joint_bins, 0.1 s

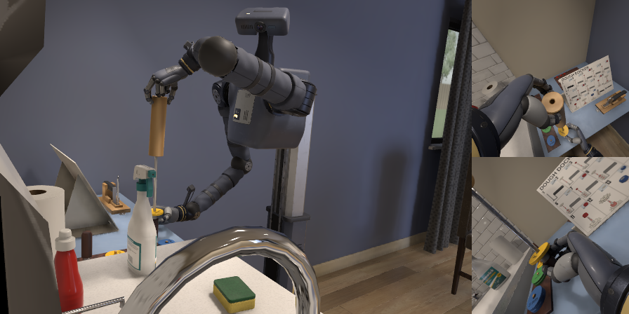R joints -23 7 -13 84 -13 35 95, 397 -89 71, 52 85 -3, 85 -51 16, 22, tips 15 28 124, 21 65 126, 6 66 126, -11 63 122, -28 61 109. L joints 105 18 -76 126 67 -89 116, 395 -83 488, 4 -42 -91, -100 1 -4, 43, tips 15 -16 124, 23 -74 125, 6 -74 125, -10 -43 56, -22 -42 51. Torso joints 867. Base. Camera 788 1162 535, -48 -86 -17, -88 48 7

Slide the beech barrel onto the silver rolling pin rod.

128 128 128 128 128 128 128 18 128 128 128 128 128 128 128 128 128 128 128 128 128 128 128 121 129 124 129 122 131 129 75 128 128 128 128 128 128 128 128 128 128 128 128 128 128 128 128 128 128 128
